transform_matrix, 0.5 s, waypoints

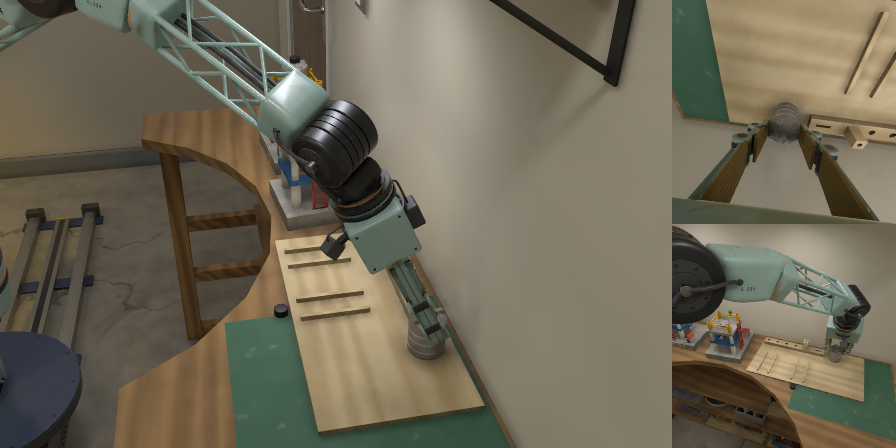R 956 -642 77, 42 0 -91, 0 100 0, 58. Camera 662 -1455 772, 16 84 -53, 98 -19 -1
matrix: -0.905 -0.001 0.425 0.956 0.000 1.000 0.001 -0.642 -0.425 0.000 -0.905 0.077; gripper: 0.058

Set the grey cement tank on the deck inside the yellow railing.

matrix: -0.905 0.000 0.425 0.954 0.000 1.000 0.000 -0.640 -0.425 0.000 -0.905 0.088; gripper: 0.047
